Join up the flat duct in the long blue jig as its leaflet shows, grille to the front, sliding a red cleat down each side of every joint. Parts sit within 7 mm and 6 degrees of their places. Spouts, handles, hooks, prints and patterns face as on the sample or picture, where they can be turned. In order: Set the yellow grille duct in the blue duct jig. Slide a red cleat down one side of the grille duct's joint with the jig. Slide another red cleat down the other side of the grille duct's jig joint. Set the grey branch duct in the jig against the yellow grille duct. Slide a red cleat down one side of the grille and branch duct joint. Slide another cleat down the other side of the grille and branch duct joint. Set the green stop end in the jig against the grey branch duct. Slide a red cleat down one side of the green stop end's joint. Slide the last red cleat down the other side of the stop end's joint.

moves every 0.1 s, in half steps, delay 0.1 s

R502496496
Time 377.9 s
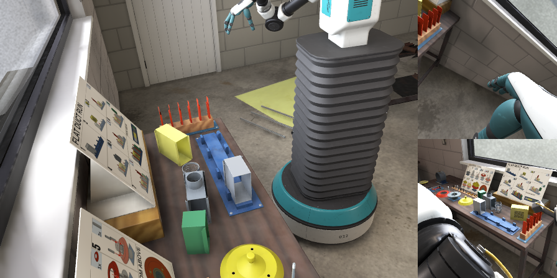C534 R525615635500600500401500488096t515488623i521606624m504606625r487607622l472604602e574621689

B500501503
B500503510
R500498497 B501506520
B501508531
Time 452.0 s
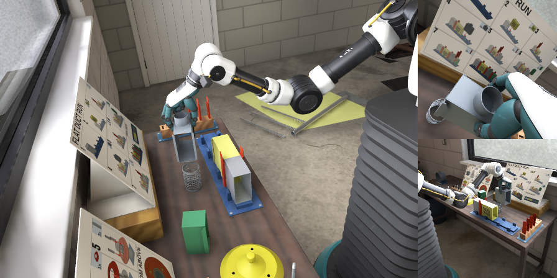C534 R466635474500600499400500492048t515515624i524578625m506578625r490543556l478542551e562623484

R530524612502498499500
R548526602503490500500
R568530579501482502500
R587534549500476500500
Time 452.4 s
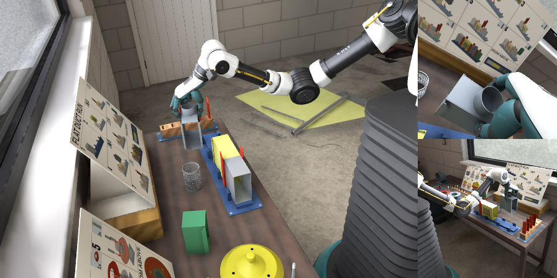C534 R473641496500600500401500489048t515515624i524578625m506578625r490543556l478542551e572627508

R586536516499476498500
R566536493499482498500
R538526487500490500500
R515512490
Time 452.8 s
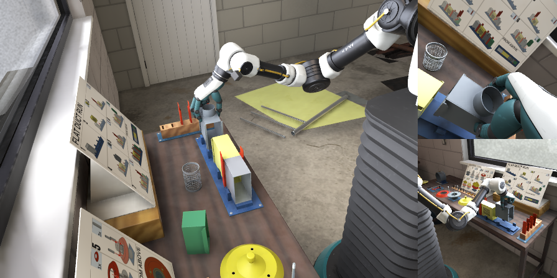C534 R488649499500600500403500475048t515515624i524578625m506578625r490543556l478542551e585629523

hold
hold
hold
R503508495496500498500
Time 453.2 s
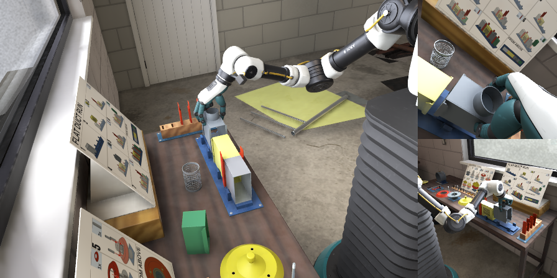C534 R488650499500600500403500474048t515515624i524578625m506578625r490543556l478542551e585629523

R505520491493500498500
R505530491
R505528493
R504522492
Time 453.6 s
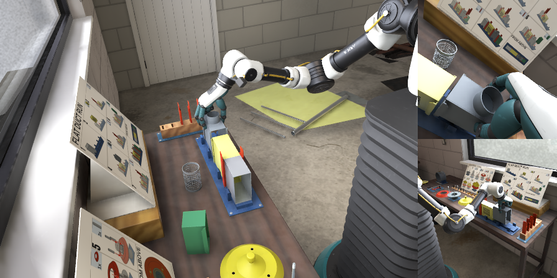C534 R489655497501600497403500474048t515515624i524578625m506578625r490543556l478542551e587631522

R504512492
R504506492
R505504493
R503502495
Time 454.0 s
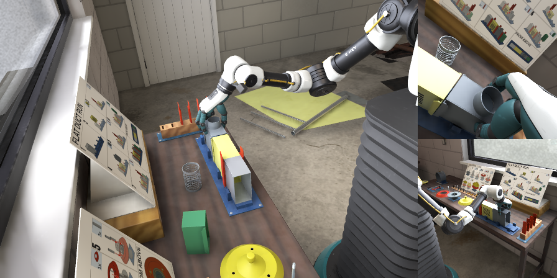C534 R489659496501600497403500474048t515515624i524578625m506578625r490543556l478542551e587633520

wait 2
Rt501512499i499494499m500494499
Rt500504500i500498500m500498500
Rt500499500i500501500m500501500
Rt500497500i500503500m500503500
Rt500495500i500505500m500505500
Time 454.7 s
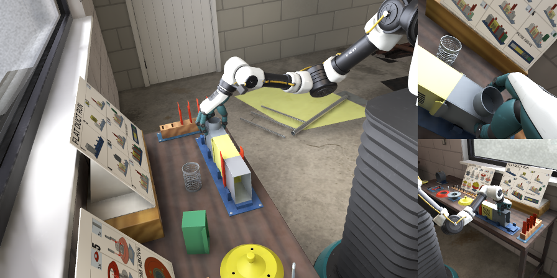C534 R489659496501600497403500474051t514513624i524579625m506580625r490543556l478542551e587633520

Rt501491500i500509500m500509500r500498504l500499504
Rt501494500i500507500m500507500r500499504l500499503
Rr500498507l501498506
Rl501500503
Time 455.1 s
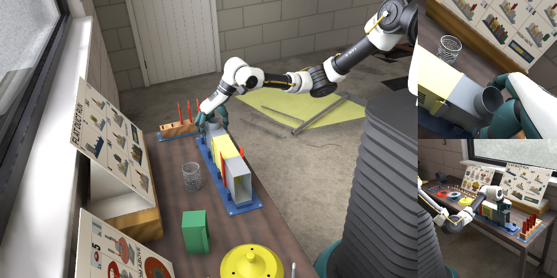C534 R489659496501600497403500474067t515506624i524588625m506588625r490541560l478540554e587633520

Rr500499505l500500503
Rr500500502l500500502
Rr500500502
hold
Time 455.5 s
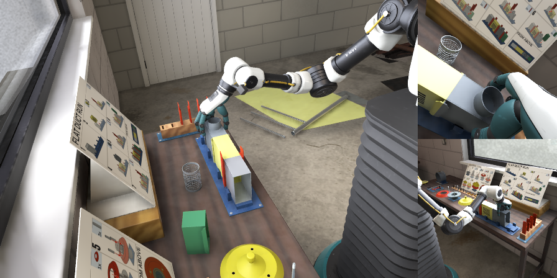C534 R489659496501600497403500474068t515505624i524588625m507588625r490540566l478540558e587633520

Rl501500501
R503486498
R503468498
R502440499l500499501
R502414499
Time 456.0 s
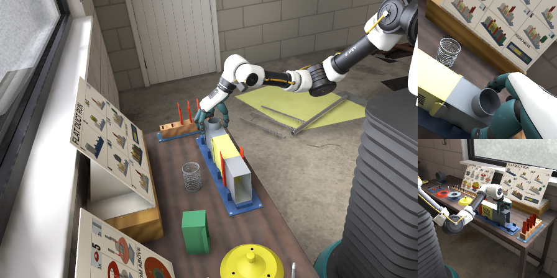C534 R489654496501600497403500474068t515505624i524588625m507588625r490540566l479539559e586631521

R499396506t500513500i500488500m500488500
R494392518
R479410542500500503500t500512500i500488500m500488500
R462450568501498504500t500510500i500488500m500488500
